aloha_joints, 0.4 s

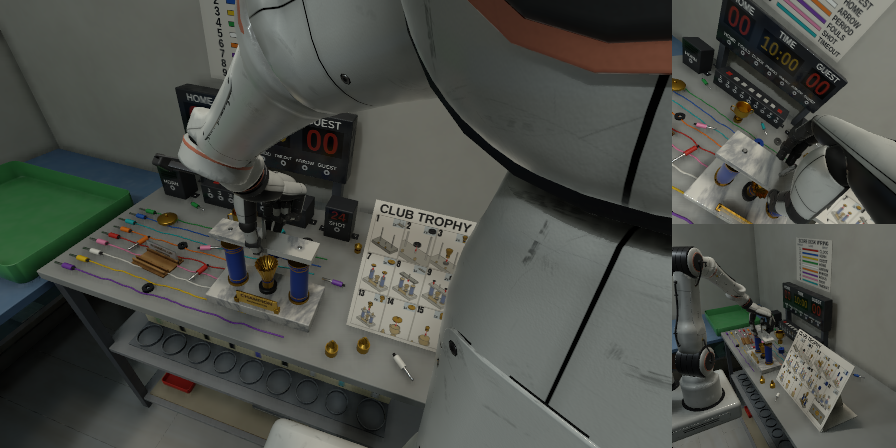R joints -49 3 122 -57 45 70, 467 336 201, -1 1 -100, 100 -1 -1, 50, tips 20 30 176, 33 101 178, 9 101 177, -14 61 79, -31 60 72. Torso joints 574. Base. Camera 21 93 634, 77 16 -62, 27 -96 8
[-0.848, 0.052, 2.124, -0.997, 0.784, 1.218, 0.37, 0.020, 0.030, 0.176, 0.033, 0.101, 0.178, 0.009, 0.101, 0.177, -0.014, 0.061, 0.079, -0.031, 0.060, 0.072, 0.574, 0.000, 0.000, 0.000]

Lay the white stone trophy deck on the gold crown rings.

[-0.847, 0.086, 2.146, -1.033, 0.739, 1.295, 0.26, 0.024, 0.061, 0.168, 0.032, 0.084, 0.174, 0.008, 0.086, 0.173, -0.014, 0.061, 0.079, -0.031, 0.060, 0.072, 0.574, 0.000, 0.000, 0.000]
